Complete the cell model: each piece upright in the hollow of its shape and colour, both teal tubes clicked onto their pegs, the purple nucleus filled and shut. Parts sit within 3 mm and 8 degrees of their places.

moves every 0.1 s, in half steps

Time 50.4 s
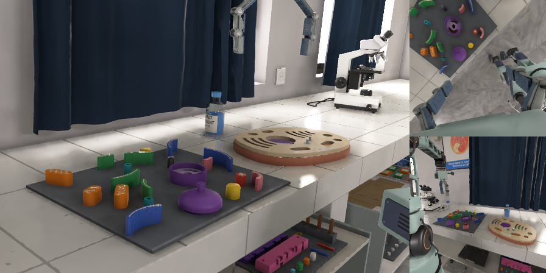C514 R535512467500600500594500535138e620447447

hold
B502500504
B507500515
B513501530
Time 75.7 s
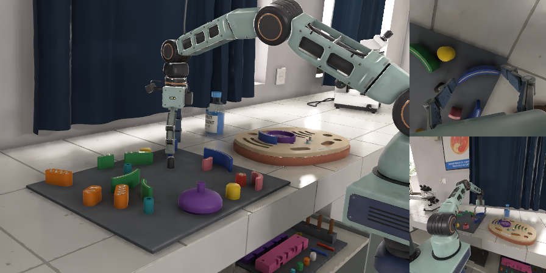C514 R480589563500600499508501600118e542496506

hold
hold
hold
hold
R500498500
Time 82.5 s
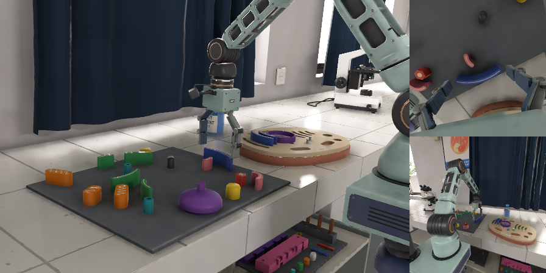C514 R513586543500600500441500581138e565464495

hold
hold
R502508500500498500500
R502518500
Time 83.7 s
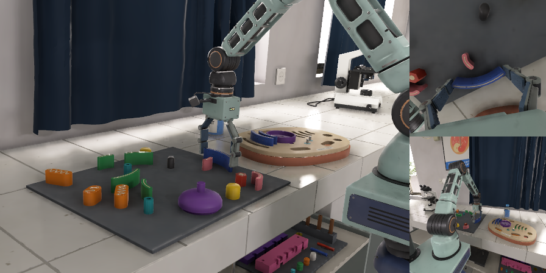C514 R514591543500600500440500580128e563466496

hold
R500498500
R500488500500500500490
R500474502500502500500
R503458506500512500500
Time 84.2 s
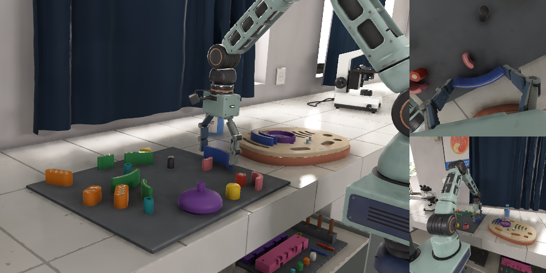C514 R514589543500600500440500580127e564465495

R509448509500524500500e516482482
R514446518500542500500e514484481
R519452526500560500500e511488487
R525464533500574500500e507494493
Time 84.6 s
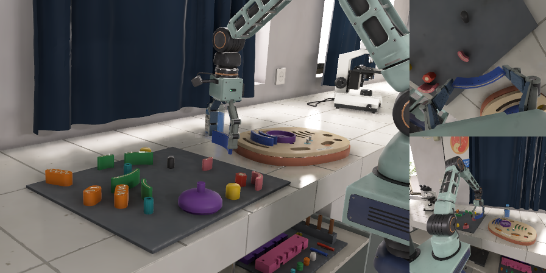C514 R517578547500600500468500595127e568462492

R528476535500580500500e501498494
R528486535500584500500
R528492535500584500500
R528496535500582500500
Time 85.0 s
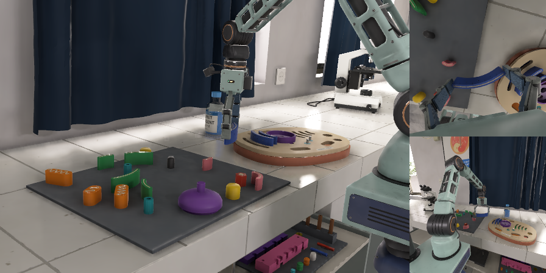C514 R523574554500600500530500595127e567462492

R528498537502582500500
R528500537502582500500
R528500535500584500500
R528500535500584500500
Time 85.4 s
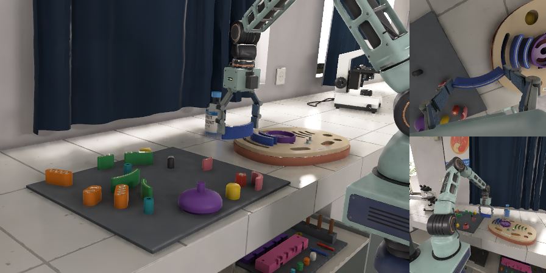C514 R529574562500600500581500559127e565464493

R528500535502584500500e477516504
R528500535502584500500
R526500535500584500500
R530502537500584500500
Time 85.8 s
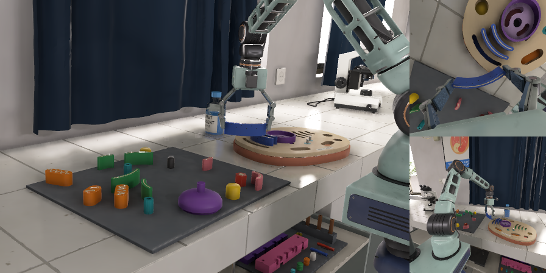C514 R535574570500600500600500498127e561467494

R528504537500582500500
R529506533500582500500
R527510533502580500500e476528514
R523514529502570500500e476528514
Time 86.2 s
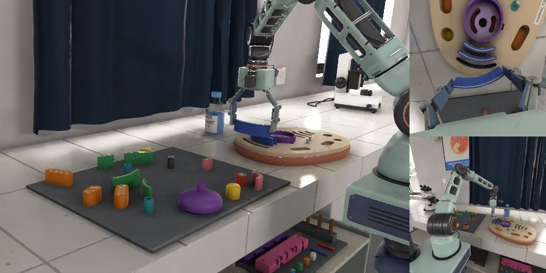C514 R541575578500600500580500440127e556472498

R518516524500556500500
R512520517500540500500
R509522511500526500500
R504520504
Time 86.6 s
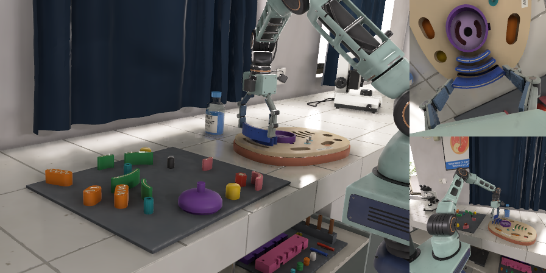C514 R544579582500600500557499418127e553477501

R502514500
R500508500500500500500
hold
hold
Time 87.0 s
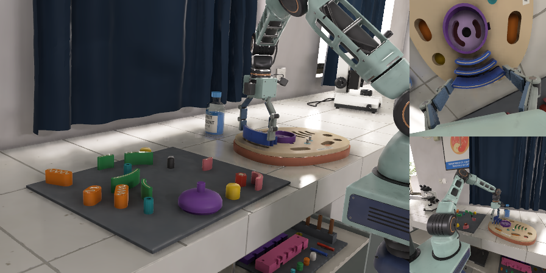C514 R545582582500600500555499417127e553478502

hold
R500502500500502500500
R500506500
R500508500500502500500
R500508498
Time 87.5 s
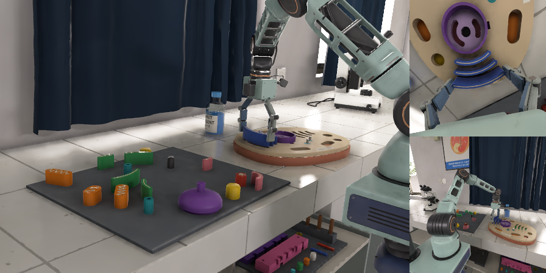C514 R544583582500600500554499416127e552478502

R500508498
R500508500
R500508500
R500508500
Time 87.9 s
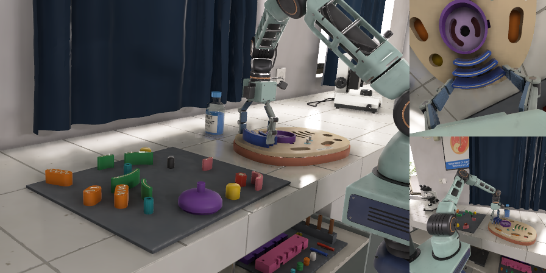C514 R544585582500600500554499416127e552479502

R502510500
R502510500
R500506500
hold
